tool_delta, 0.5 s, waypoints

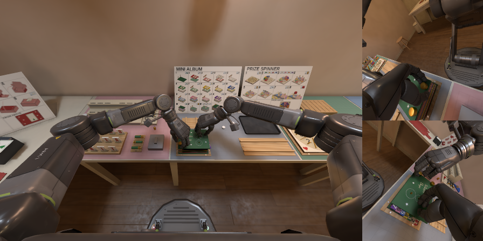R 117 528 370, 0 100 1, -100 0 0, 7, tips 14 36 124, 24 58 125, 6 59 125, -10 40 66, -22 39 59. L -10 526 317, -1 100 0, -79 0 62, 26, tips 15 -27 124, 24 -67 125, 6 -68 125, -10 -41 65, -21 -40 59. Base. Head 0 47. Camera 603, 0 75 66, 100 0 0

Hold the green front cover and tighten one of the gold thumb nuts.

R501500505500501500502t501497501i500501500m500499500l500500500 L499497500500500395501t500500500i500500500m500500500r500500500l501501501 B500500500
